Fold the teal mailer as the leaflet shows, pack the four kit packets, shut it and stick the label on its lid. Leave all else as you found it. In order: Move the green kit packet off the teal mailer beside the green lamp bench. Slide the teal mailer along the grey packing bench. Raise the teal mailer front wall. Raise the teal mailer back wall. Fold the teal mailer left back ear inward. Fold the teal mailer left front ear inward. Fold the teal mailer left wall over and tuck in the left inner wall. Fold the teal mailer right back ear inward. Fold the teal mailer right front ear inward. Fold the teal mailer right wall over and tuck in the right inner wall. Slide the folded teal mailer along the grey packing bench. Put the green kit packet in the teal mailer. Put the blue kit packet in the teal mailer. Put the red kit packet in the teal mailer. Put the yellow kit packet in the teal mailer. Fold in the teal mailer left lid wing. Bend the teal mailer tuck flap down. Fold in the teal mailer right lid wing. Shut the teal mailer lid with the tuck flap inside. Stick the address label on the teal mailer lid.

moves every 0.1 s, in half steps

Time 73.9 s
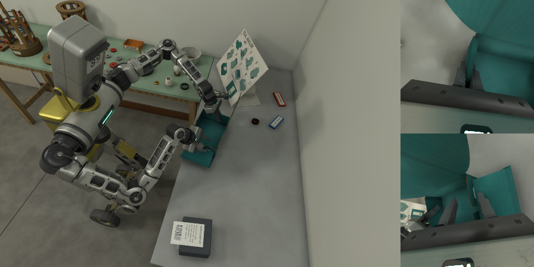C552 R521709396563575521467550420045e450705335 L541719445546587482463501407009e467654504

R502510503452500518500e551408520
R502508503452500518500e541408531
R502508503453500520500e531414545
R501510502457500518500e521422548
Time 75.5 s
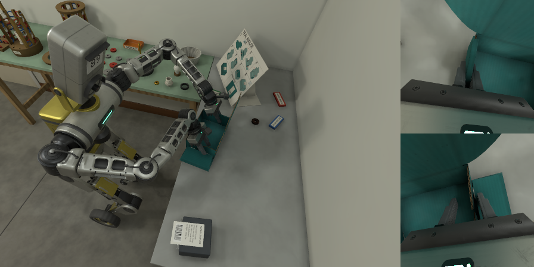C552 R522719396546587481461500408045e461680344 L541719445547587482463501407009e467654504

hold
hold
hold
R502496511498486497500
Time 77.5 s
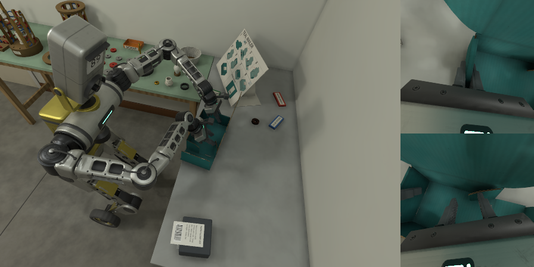C552 R528709406564576509513500401045e461677337 L541719445546587483463501407009e467654504

R445432469498506511500
R444438445498508511500
R450452432499508510500
R470474453
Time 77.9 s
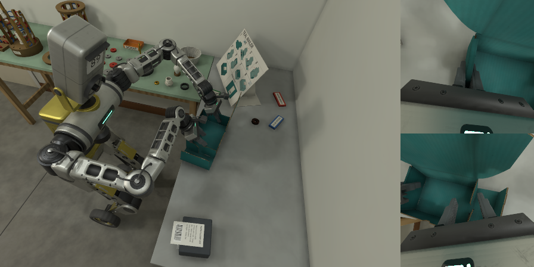C552 R517697394560580505508500400045e460671327 L541719445546587483463501407009e467654504

R489492483499502503500
hold
hold
hold
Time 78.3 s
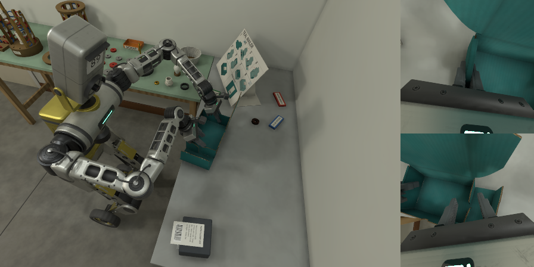C552 R516697393559581505508500400045e460670325 L541719445546587482463501407009e467654504

R494488475522510501540
R490476450542520499540
R486472438549522499540
R487470442551522498525
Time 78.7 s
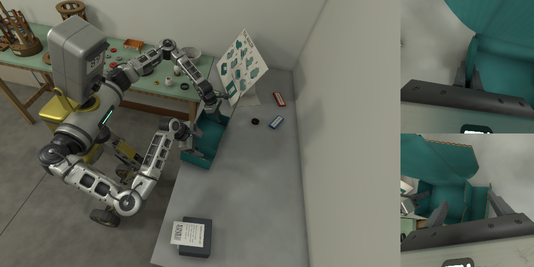C552 R514692383561576521495530405103e455676313 L541719445546587482462501407009e467654504

R490470443551524498500
R490470440549522499500 L501500502500500500500
R489470441549522499500 L501500502498500501500
R489476445549522499500 L501498502495500503500
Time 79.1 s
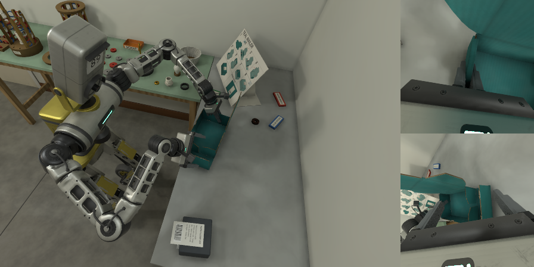C552 R511685370567564537480564425110e443684298 L541719445546587481462500407009e466654505

R497506466549516495500 L501498502492500503500
R502542489548510491500 L500498500492500503500
R506576506546506487500 L500500500492500503500
R509594518543502485500 L501500502494500502500
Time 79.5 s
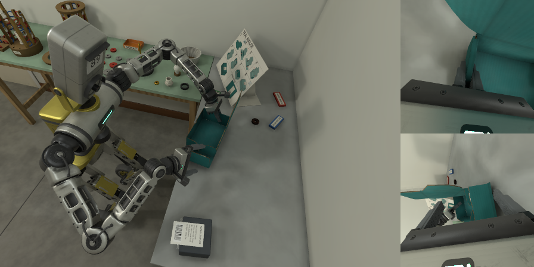C552 R512696368574543552481587455110e428700292 L541719445544587477462494407009e466655506

R513578539530500488500 L501500502
R519548556516500492500e502548544 L500500500498500501500
R526526567 L500500500
R523514563502500499500
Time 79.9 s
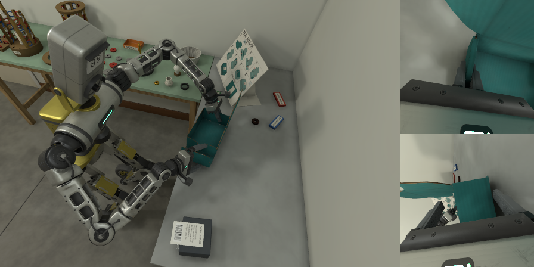C552 R517706380576533556486593465110e426713301 L542719446544587476462493408009e465655506

R516494544
R509478525 L499500498502500499500
R507482515 L499500498505500497500
R505496516503500498500 L499500498508500497500
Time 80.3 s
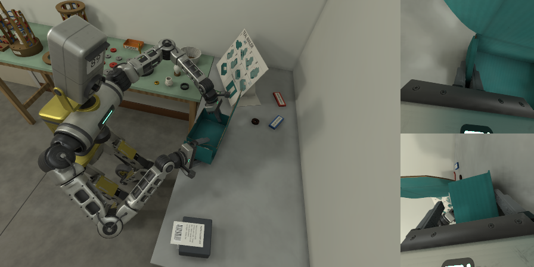C552 R519704386576533556486593465110e431714307 L542719446545587477463495407009e465655506

R507504519508500497500 L498502497510500496500
R507508522 L498502497510500496500
R506508525503498498500 L498500497508502497500
R506506525 L498500494
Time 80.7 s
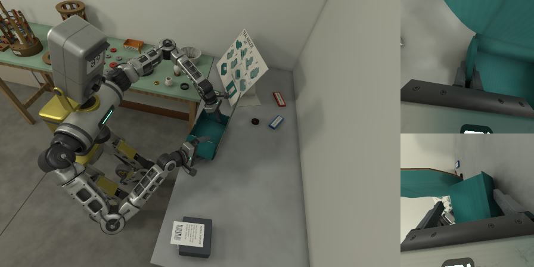C552 R520706390576531557487594467110e431716310 L541719446546587482463501407009e466654505

R505502516 L498500494
R503500508
hold
hold
hold
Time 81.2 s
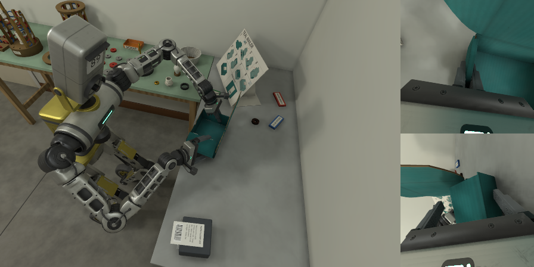C552 R521706391576531557487594467110e432716312 L541720445546587482463501407009e466654505

R503506508490500504460e517486504
R506512513476500511460
R505508516465500513460 L499500498503500501500
R504502514457500515471
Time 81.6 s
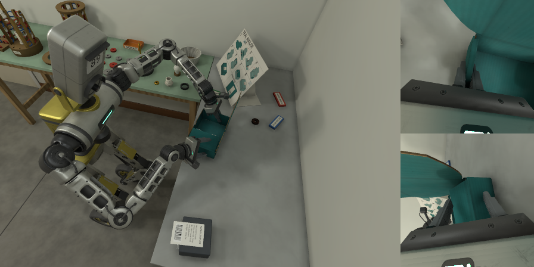C552 R522708393574547548480584449052e439711314 L541719445546587483463501407009e467654504

R504504510454500517500
R504506510453498520500
R504506510453498520500
R503506508454500517500
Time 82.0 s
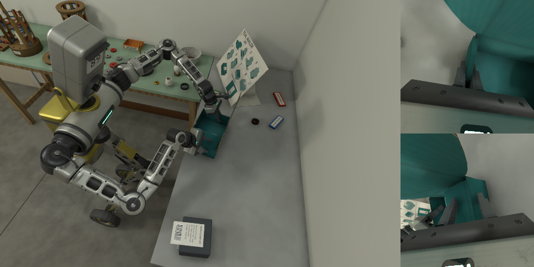C552 R523709395564571527470557423045e451699322 L541719445546587483463501407009e467654504

R502506506456500516500
R502506506457500518500 L501500497
R502508506457500518500
R502508506457500515500
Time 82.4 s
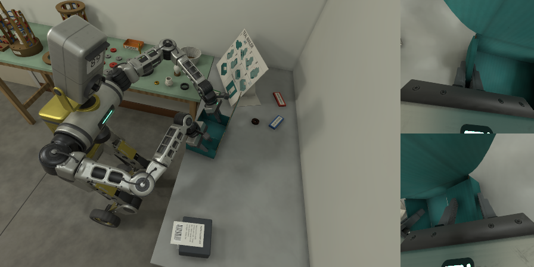C552 R523710396554584501464524410045e459687334 L541719445546587483463501407009e467654504

R500508504459500517500e517450560
R500512504462500515500e514444555
R501522502478498509500e507470533
R500534500493498504500
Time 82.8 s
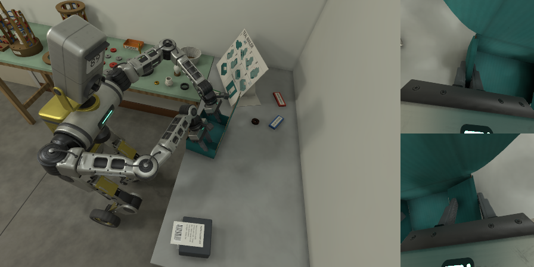C552 R523713397547586482463500407045e462677345 L541719445547587483463502407009e467654504

R499542498
R499540498
R500528500
hold
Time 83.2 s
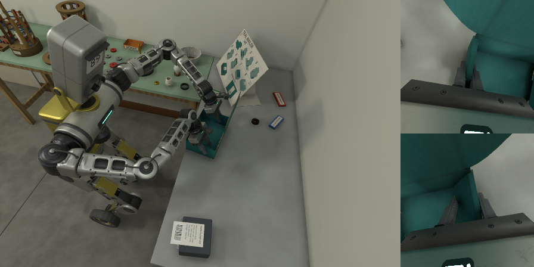C552 R523718396547586482463500407045e461680345 L541719445547587482463501407009e467654504

hold
hold
R497506492501500502490
R495504484500500500490
R493500481500502500460
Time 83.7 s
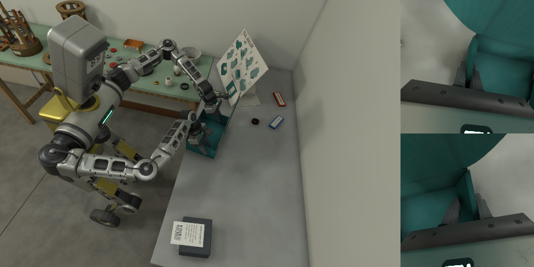C552 R522719395547586482464500407035e461681343 L541719445546587482463501407009e467654504

R494498483500502500490
R495500489498500501490 L500500500502500499500
R498502494497500502490
R498502494497502502490
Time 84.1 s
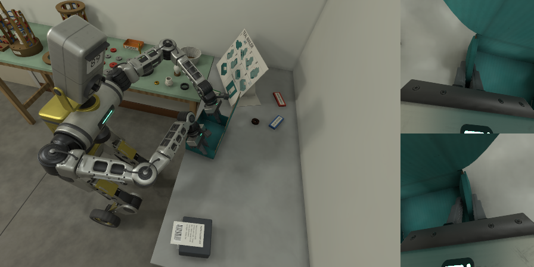C552 R521718393548586483463502407021e461681340 L541720444546587482462501407009e467654504

R500502496495502503490
R501502494495500503490
hold
R500504496
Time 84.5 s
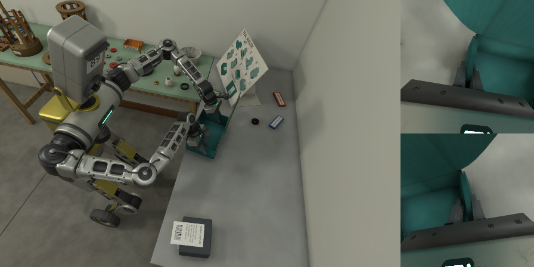C552 R521718393547587484463503407019e461681340 L541720445546587482463501407009e467654504

hold
hold
R500500496
R500496496
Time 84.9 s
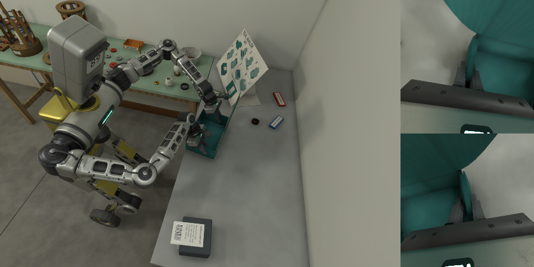C552 R521718393547587484463503407019e461681340 L541720444546587482463501407009e467654504

hold
R499498498
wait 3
R501498497
hold
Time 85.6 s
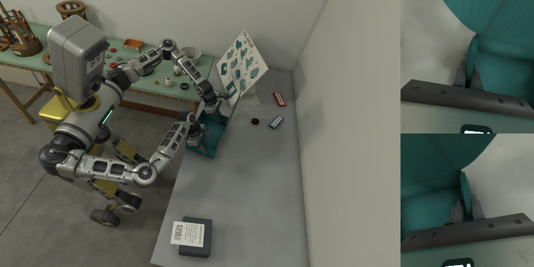C552 R521717393547587483463502407018e461681340 L541720444546587481463500407009e467654504

hold
hold
hold
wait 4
R498504497
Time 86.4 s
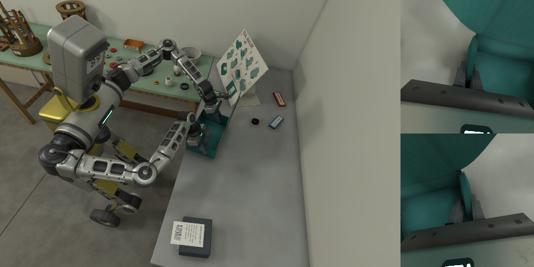C552 R521717393547587483463502407018e461681340 L541720444546587481463500407009e467654504

R498508497
R499508498
hold
hold
R498498497
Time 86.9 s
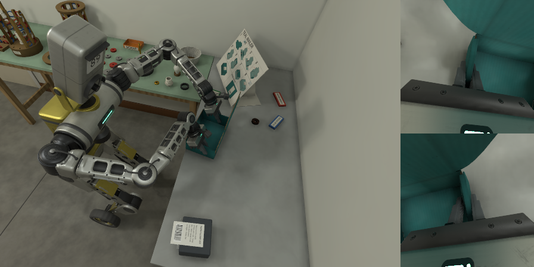C552 R521718393547587484463503407018e461681340 L541720445546587482463501407009e467654504

R498494497
R501494497
hold
hold
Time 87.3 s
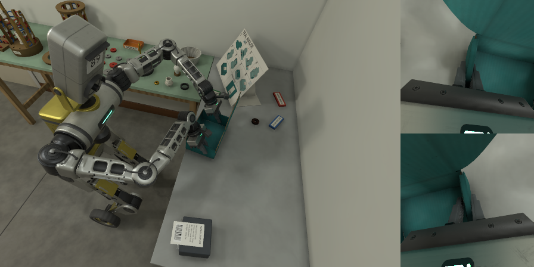C552 R521717393547587483463502407017e461681340 L541720444546587481463500407009e467654504

hold
R500506504486502504515
R503512508477502508500
R500512504473500510500e502478548
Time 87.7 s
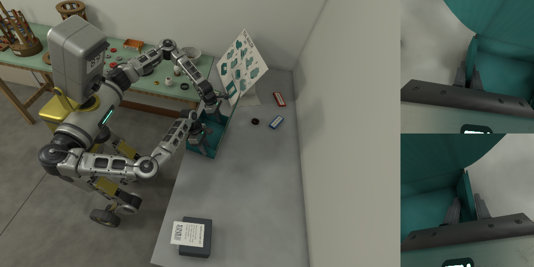C552 R522719394543586473463490408032e461679345 L541719445546587482463501407009e467654504

R497510495476500511500e502474537
R498508494485500507500e500484519
R498508494493500504497e501494509
hold
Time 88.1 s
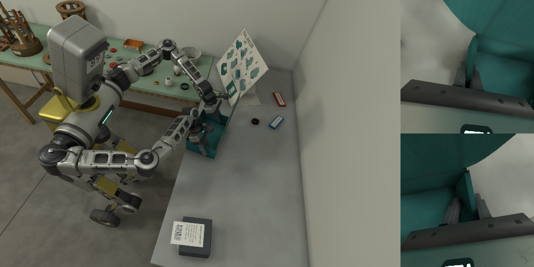C552 R522719393541585467464482408034e462675350 L541720445547587482463501407009e467654504

hold
hold
hold
R498508494497502502490
R497508492498502501490
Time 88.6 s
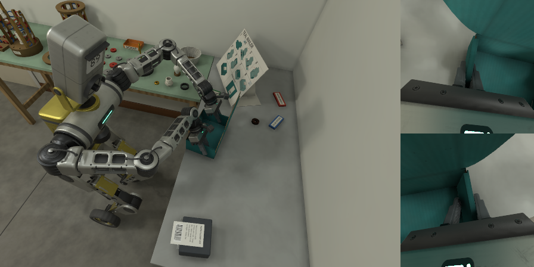C552 R521719393542585468464483408028e462675349 L541720445547587482463501407009e467654504

R498508494501502502490
R498508494504502500490
R499508498507502500490
R499508498509502499490
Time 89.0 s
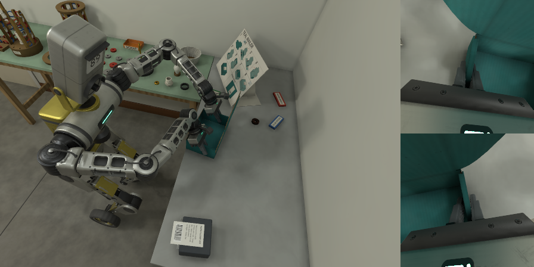C552 R521719392543586473463489408014e462676345 L541720445547587482463501407009e467654504

R500506500510500496493
R500506500510502496494
R500506500508502497495
R501504502506502498495
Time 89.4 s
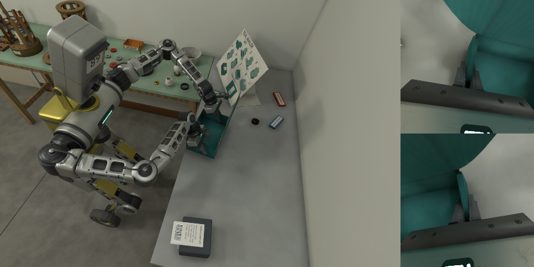C552 R521719393547586481464499407009e461678340 L541719445547587482463501407009e467654504

R500504500
R500506500
hold
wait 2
R499508498500502500509
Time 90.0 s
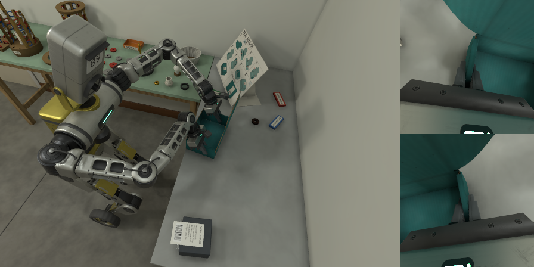C552 R521719392547586482463500407008e461678339 L541719445547587483463501407009e467654504

R499510498
R499520498
R499530498500500500509
R499540498
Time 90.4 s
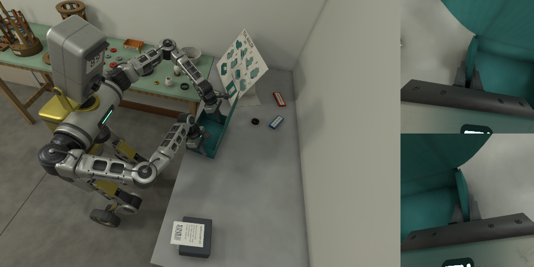C552 R521721392547587482463500407010e461679339 L541719445547587482463501407009e467654504

R501538497
R502536496 L500502500
hold
R505530497
hold
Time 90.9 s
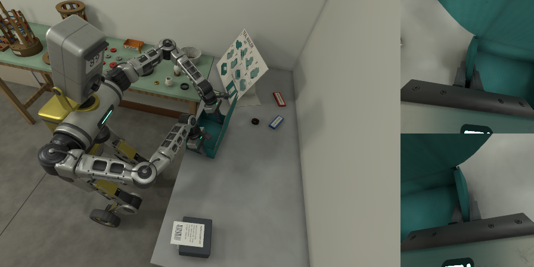C552 R520723393544588483463501407009e461680339 L541719445547587483463501407009e467654504

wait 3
R505524497496502493516
R505518497
R507516496
hold
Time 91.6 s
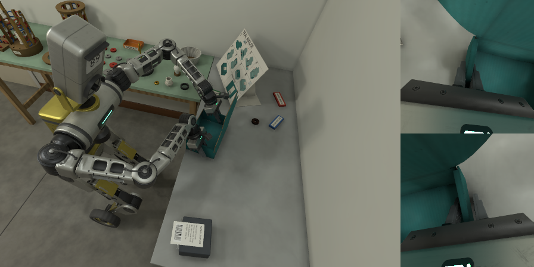C552 R520723393543589483463500407025e461680340 L541719445547587482463501407009e467654504

hold
hold
R505498497
R506480498
